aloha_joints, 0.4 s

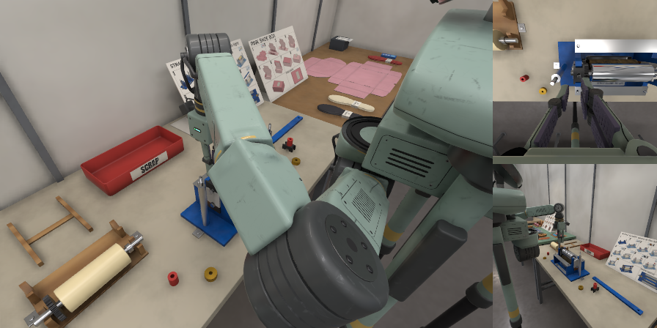R joints -98 111 60 128 55 99 -37, 506 139 996, 0 0 -100, -1 -100 0, 20. Torso joints 605. Base. Camera 195 463 1385, 44 -62 -65, -81 -59 3
[-1.706, 1.929, 1.052, 2.225, 0.968, 1.731, -0.652, 0.17, 0.605, 0.000, 0.000, 0.000]

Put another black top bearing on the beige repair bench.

[-1.666, 1.875, 1.141, 2.286, 1.056, 1.673, -0.703, 0.17, 0.606, 0.000, 0.000, 0.000]
